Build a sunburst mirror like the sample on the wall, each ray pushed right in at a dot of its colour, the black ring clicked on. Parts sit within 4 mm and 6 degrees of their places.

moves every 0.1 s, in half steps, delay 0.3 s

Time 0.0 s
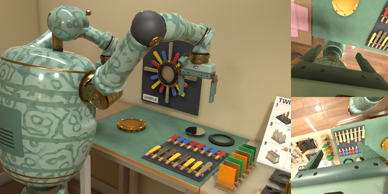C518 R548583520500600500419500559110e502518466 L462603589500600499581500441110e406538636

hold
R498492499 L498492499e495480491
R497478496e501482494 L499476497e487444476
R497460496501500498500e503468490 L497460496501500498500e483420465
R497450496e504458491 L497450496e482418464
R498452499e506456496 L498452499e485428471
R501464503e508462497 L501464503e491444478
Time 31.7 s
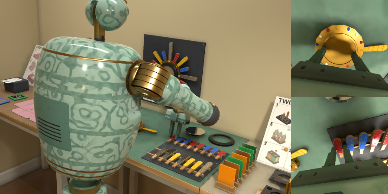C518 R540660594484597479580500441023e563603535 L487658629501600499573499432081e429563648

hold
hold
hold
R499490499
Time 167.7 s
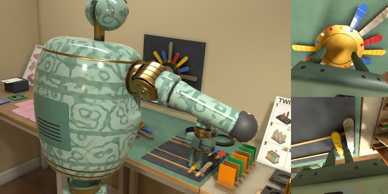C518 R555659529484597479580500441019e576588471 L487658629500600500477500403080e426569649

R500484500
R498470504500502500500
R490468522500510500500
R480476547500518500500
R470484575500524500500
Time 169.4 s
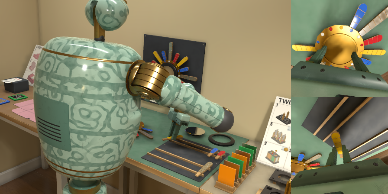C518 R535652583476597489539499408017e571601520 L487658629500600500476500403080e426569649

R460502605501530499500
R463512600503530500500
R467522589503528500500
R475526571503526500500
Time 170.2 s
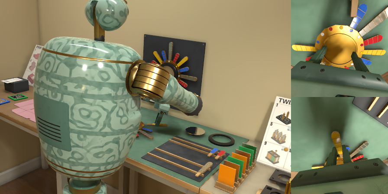C518 R520656624474596499499499400017e549600554 L487658629500600500476500403080e426569649

hold
hold
hold
hold
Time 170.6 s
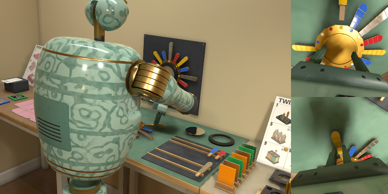C518 R519658628474597502494500400017e546600555 L487658629500600500476500403080e426569649

hold
hold
hold
hold
hold
hold
R499498499
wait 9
R500502500
R497510500499502499500
R494516500
R493514498
R493506498
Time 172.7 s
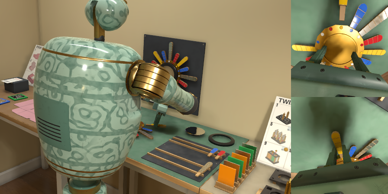C518 R519658628474597502494500400017e546600555 L487658629500600500476500403080e426569649

R489500499
R484498501
R477500502
R472500501
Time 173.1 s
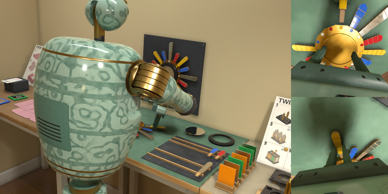C518 R518661627475597501493499400017e544601556 L487658629500600500476500403080e426569649

R473498500
R477498502
R484500501
R489500499
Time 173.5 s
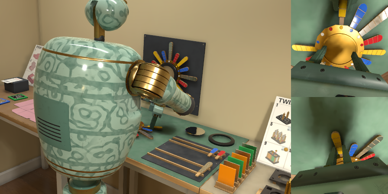C518 R513661628475597501493499400017e543602556 L487658629500600500476500403080e426569649

hold
R497498500500500500510
R497498500500500500506
hold
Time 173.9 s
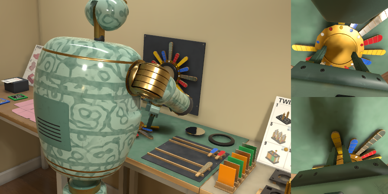C518 R510661628475597501493499400017e541602557 L487658629500600500476500403080e426569649

hold
R501498499
R501484499
R504470496500498500500
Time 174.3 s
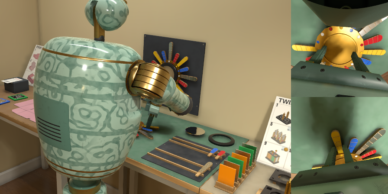C518 R509661628475597501493500400023e541602557 L487658629500600500476500403080e426569649

R521464481500490500500
R540466464500482500500
R560474447500476500500 L499500499500502500500
R572484433500472500500 L499500499500506500500
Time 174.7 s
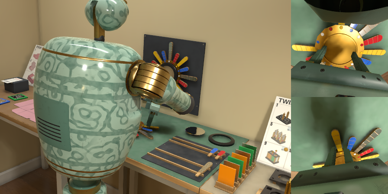C518 R510657627475597501494500400023e542601557 L487658629500600500476500403080e426569649

R581492425500470500500 L499500499500510500500
R584498423499470501500 L500500500500512500500
R585500421499470501500 L500500500500512500500
R587500420499470501500e548502428 L500500500501512501500
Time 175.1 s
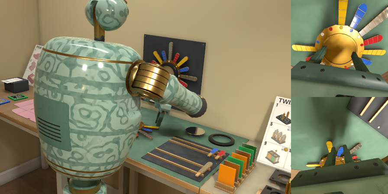C518 R523652616475597497512500401023e554600549 L487658629500600500474500403080e425569649

R587500420500470500500e542500430 L501500499501514501500
R587500420499470499500e539496430 L499500499500514500500
R584500420499470499500 L497500497501512501500
R585500421497472500500 L497500500501512501500
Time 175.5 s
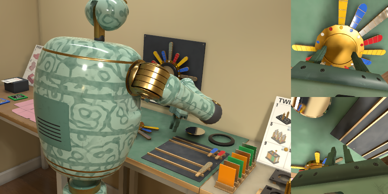C518 R541652599476597492532501405023e565601534 L487658629500600500467500405080e425569649

R586500423499472501500 L497500500500512500500
R585500421500470500500 L497500500501512501500
R585498421499470499500 L499500499501512501500
R582500424499472499500 L499500499500512500500
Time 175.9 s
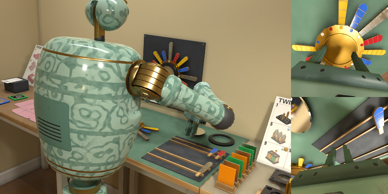C518 R559652583478597487551500414023e573599519 L487658629500600500460500409080e425569649

R579504429500472500500 L497500500501510501500
R570508437500472500500 L497500500501510501500
R555508451499476499500 L497500500500512500500
R537506464499480499500 L497500500501512501500
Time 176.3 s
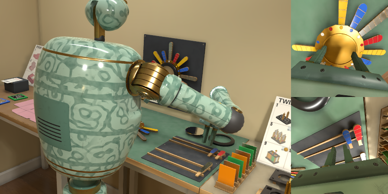C518 R576652567481597483568500427023e577596506 L487658628500600500453500412080e425569649

R520504480499488499500 L500500500501512501500
L499500499500510500500
L499500499500510500500
L499500499500508500500
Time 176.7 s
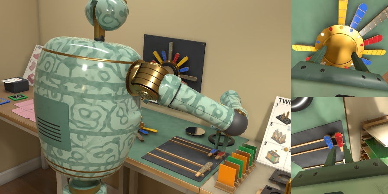C518 R586654557484597479579500439023e578596498 L487658629500600500447500415080e425570649

hold
hold
hold
hold
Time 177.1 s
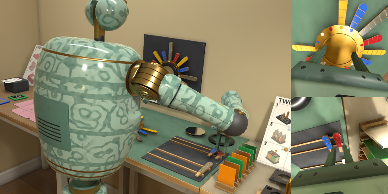C518 R587654557484597479580500440023e578596498 L487658629500600500442500418080e425570649

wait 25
R500510500500498500500
R500520500
R501524501501498501500
R503520503
R507512507
R508504512
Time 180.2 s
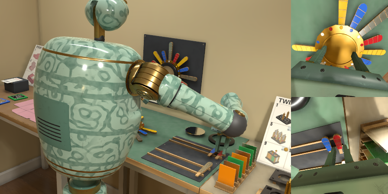C518 R587657557485597479580500441023e577597498 L487658629500600500442500418080e425570649

R505500509
hold
hold
R500500500500500500477
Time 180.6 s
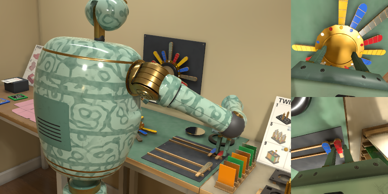C518 R588659559484597479581501441023e576598501 L487658629500600500442500418080e425570649

hold
hold
hold
R499496499
R499484499
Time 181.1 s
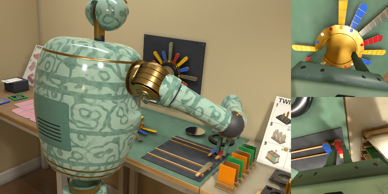C518 R588659559484597479581501441019e576599501 L487658629500600500442500418080e425570649

R497470503500502500500
R482468516500510500500
R463474533500518500500
R446482551500524500500
R433488563500528500500
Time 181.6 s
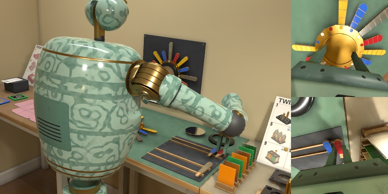C518 R588656559484597480580501440019e577597501 L487658629500600500442500418080e425570649

R425494569500528500500
R424498574500528500500e481514557
R422500575501528501500e477516561
R424498574501530501500e475512560
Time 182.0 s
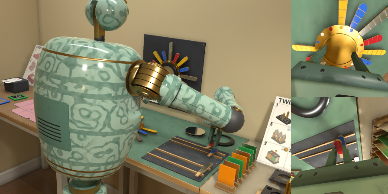C518 R578653569482597482570500428019e577596507 L487658629500600500442500418080e425570649

R422498572501530501500
R422500572500528500500
R422498575500528500500
R422498575500528500500
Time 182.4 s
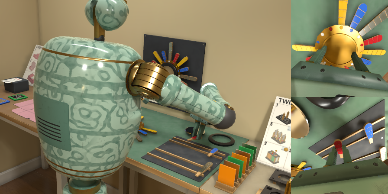C518 R562652585478597486553500415019e573599520 L487658629500600500442500418080e425570649

R424498574501528501500
R424498574503528500500
R422498572503530500500
R422500572500530500500
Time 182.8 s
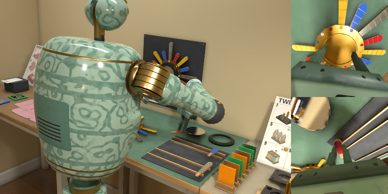C518 R546652601476596490535499406019e566599534 L487658629500600500442500418080e425570649

R430512568500528500500
R437522562501526499500
R451526547503524500500 L499500499500502500500
R466524533503522500500
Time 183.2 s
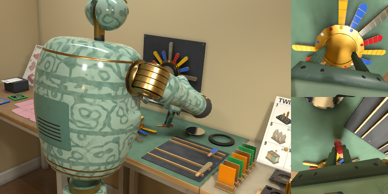C518 R530652616474596496514499401019e556599547 L487658629500600500442500418080e425570649

R483516517
hold
R500498500500500500500
hold
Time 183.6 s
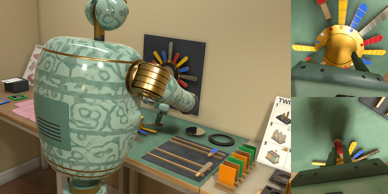C518 R520657627474597501497500400019e546600555 L487658629500600500442500418080e425570649

hold
hold
hold
hold
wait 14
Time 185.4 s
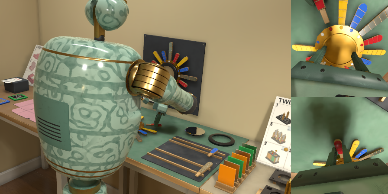C518 R519658628474597501495500400019e545600556 L487658629500600500442500419080e425570649

R497510497
R495520497500498500500
R493516498
R492506500
R489500499
R484500501
R479500500
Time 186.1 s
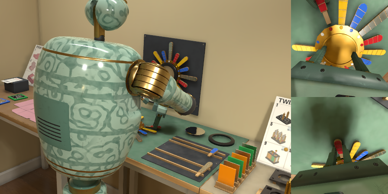C518 R518661628474597501496500400019e544601556 L487658629500600500442500419080e425570649

R473500500
R470498500
R475498499
R484498501
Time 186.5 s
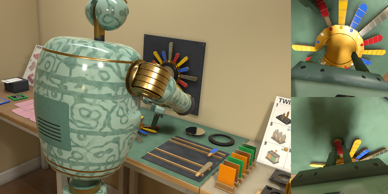C518 R515661628474597501496500400019e542602556 L487658629500600500442500419080e425570649

R490500501
R494498500
R496498498500500500510
R496498498500500500505
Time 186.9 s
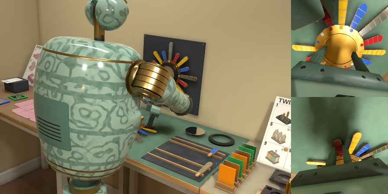C518 R510661628474597501496500400019e541602557 L487658629500600500442500419080e425570649

R499496499
R501484499
R504470496500498500500
R514464477500492500500
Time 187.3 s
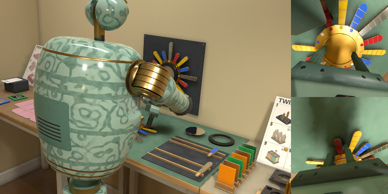C518 R510661628474597501496500400024e540602557 L487658629500600500442500419080e425570649

R524466452500484500500
R537474427500478500500 L499500499500504500500
R543484410500474500500 L499500499500508500500
R548494398500474500500 L500500500500510500500
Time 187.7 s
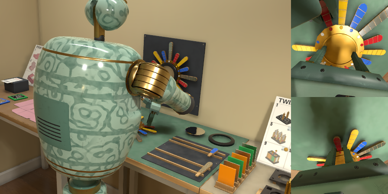C518 R511656626474597500498500400024e544601556 L487658628500600500442500419080e425570649

R550498394499474501500 L500500500501512501500
R551500392497474500500 L500500500501512501500
R550500394497474500500 L499500499499512501500
R551500392497474500500 L497500500500512500500
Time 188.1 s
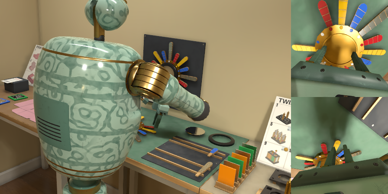C518 R519652609475597497515501401024e558603543 L487658628500600500439500420080e425570649

R551500392499474501500e542498406 L499500499500512500500
R553502394499474501500e535496404 L500500500500512503500
R550502394499474499500e530488401 L500500500500512503500
R550500394499474499500 L499500499500512500500
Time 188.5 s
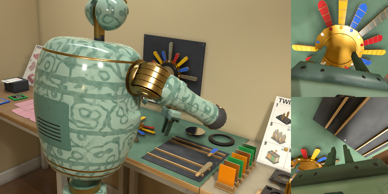C518 R529652587476597492532500405024e569602524 L487658628501600500434501425080e425570649

R551500392497472500500 L499500496499512501500
R551500392497472500500 L499500499500512503500
R553500394500474500500 L499500499500512500500
R553500394500474500500 L499500499499510501500
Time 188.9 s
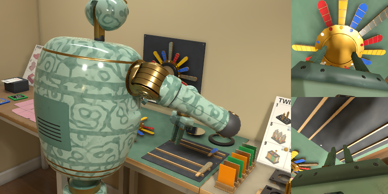C518 R540652565478597488549501413024e576600503 L487658629501600500428501430080e424570649

R551502395497474500500 L500500500499510501500
R548504404497476500500 L500500500499510501500
R542508415499476499500 L501500499500512503500
R534510432500478500500 L500500497500512503500
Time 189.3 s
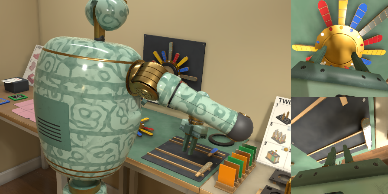C518 R550652543480597484565501424024e577592481 L487658629500600500423500436080e424571649

R524508449500482500500 L497500497499512501500
R514504474500490500500 L497500497499512501500
L500500497499510501500
R500500500 L500500497500508503500
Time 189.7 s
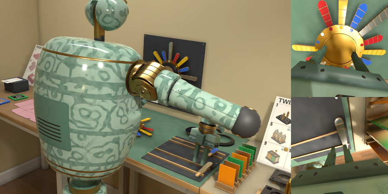C518 R559654525483597481577501436024e576582466 L487658629500600500419501441080e424571649

L500500497500508503500
hold
hold
hold
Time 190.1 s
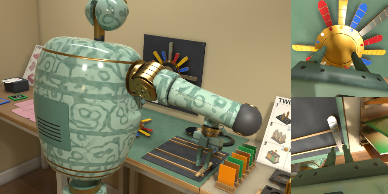C518 R561654522484597480580501439024e575579464 L487658629500600501416501446080e424571649

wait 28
R500508497499498499500
R499518496499496499500
R500522497
R503518500
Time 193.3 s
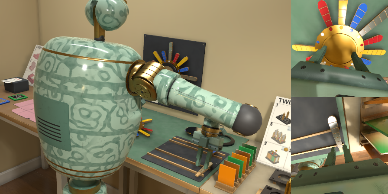C518 R561654522484597480580500439024e575579464 L487658629501600500415501448080e424571649

R507512507
R508506512
hold
hold
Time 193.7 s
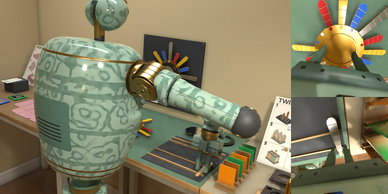C518 R561659522485597479580500441024e575582465 L487658629501600500415501448080e424571649

R500498500
R500498500500500500476
hold
R499500499
hold
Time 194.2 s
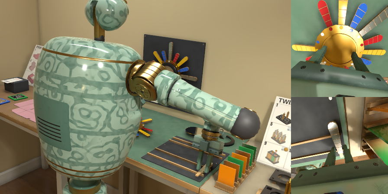C518 R562659523485597479581500441024e575583466 L487658629501600500415501448080e424571649

R499492499
R499478499
R494468511500504500500
R485472532500512500500
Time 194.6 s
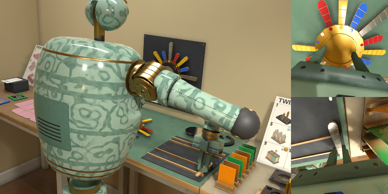C518 R562659524485597479581500441017e575583466 L487658629501600500415501448080e424571649

R474480558500520500500
R464488580501526501500
R459492593501526501500
R456496598500526500500 L497500497
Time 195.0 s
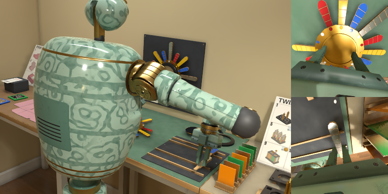C518 R560654528484597480577500436017e576583468 L487658629501600500415501448080e424571649

R456498601500526500500
R456498601500526500500
R456498601503528500500
R455498599503528500500
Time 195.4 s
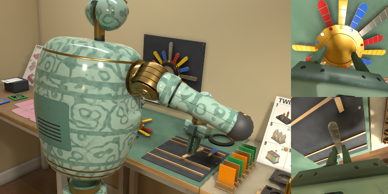C518 R552652548480596483564499423017e578593484 L487658629501600501415501448080e424571649

R455498599503526500500
R455498602501526499500
R456500601501526499500
R456500601501528501500e461516588
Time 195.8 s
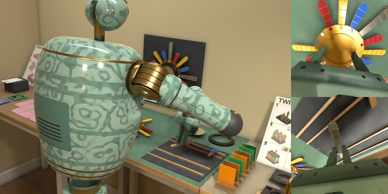C518 R543652569477596487548500412017e576599504 L487658629500600501415501448080e424571649

R456498601501528501500
R456498601503526500500
R456498601501526499500
R457500602501528499500
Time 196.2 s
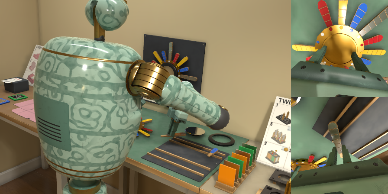C518 R534652591475596491530499405017e570602524 L487658629500600501414501448080e424571649

R461506597503526500500
R464518589503526500500
R469524573503524500500
R476526557501522499500
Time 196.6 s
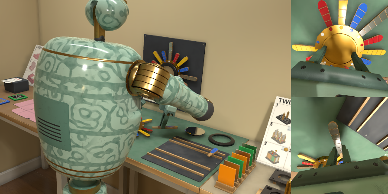C518 R525652612474597496511498401017e559601542 L487658629500600501415501448080e424571649

R487520536501516499500
hold
R501502501503502500500
hold
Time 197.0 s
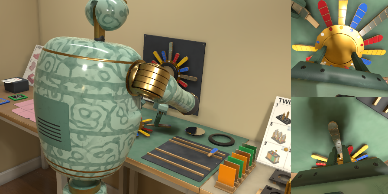C518 R519657627474597500495498400017e547600555 L487658629500600501415501448080e424571649

hold
hold
hold
hold
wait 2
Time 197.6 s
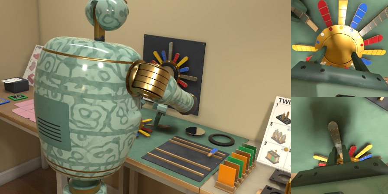C518 R519658628474597501493500400017e545601555 L487658629500600501415501448080e424571649

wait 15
R497510500
R493518501
R492514500
R492506500
R489500499
R484500501
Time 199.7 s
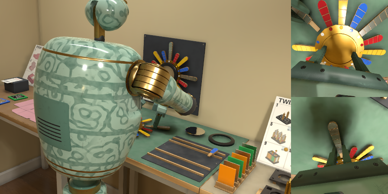C518 R518660628474597501493499400017e544601556 L487658629500600501415501448080e424571649

R479498500
R473500500
R469500501
R474500501
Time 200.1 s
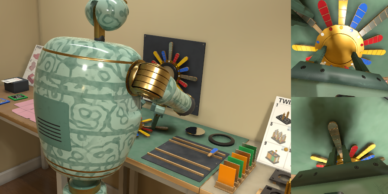C518 R516661628474597501493500400017e543602556 L487658629500600501415501448080e424571649

R482498500
R487500501
hold
R494500500503502500510
